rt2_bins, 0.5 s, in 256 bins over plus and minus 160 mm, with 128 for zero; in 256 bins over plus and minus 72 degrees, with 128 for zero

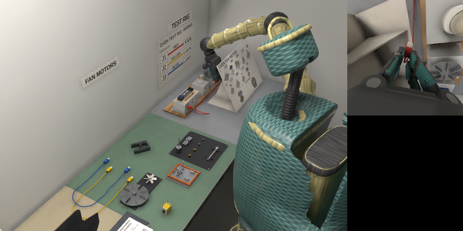R 801 -576 113, -25 -22 -94, 94 -28 -18, 15. Base. Camera -414 1018 1276, 57 -57 -59, -70 -71 1

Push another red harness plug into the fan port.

0 128 103 111 129 115 71 255 128 128 128
